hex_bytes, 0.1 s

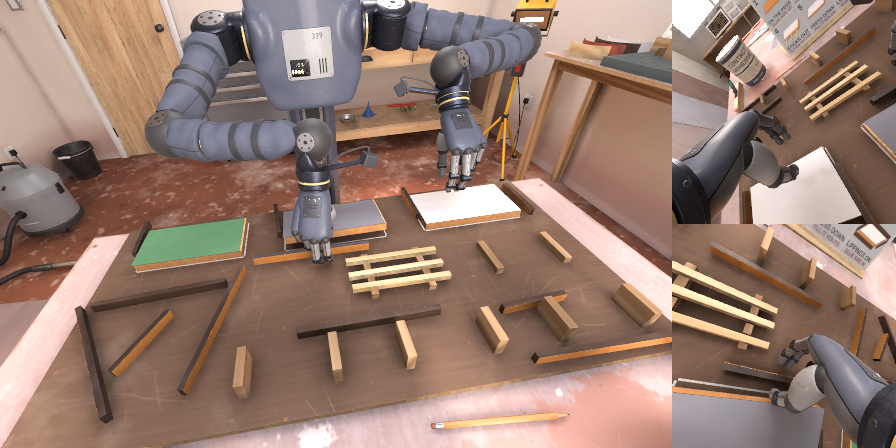R -46 438 477, 6 94 34, -16 34 -93, 39, tips 15 19 124, 23 74 125, 6 73 125, -10 40 66, -21 39 59. L 216 348 565, 0 100 0, -15 0 99, 39, tips 15 -20 125, 24 -74 126, 7 -74 126, -10 -40 66, -21 -39 60. Base. Camera 482, -4 63 78, 100 6 0

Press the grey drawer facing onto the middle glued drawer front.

8067FF7FE82881C853982800800800800800800800800800800800800800800800800800800800800800975800800800800800800800800800800800800800800800800800800
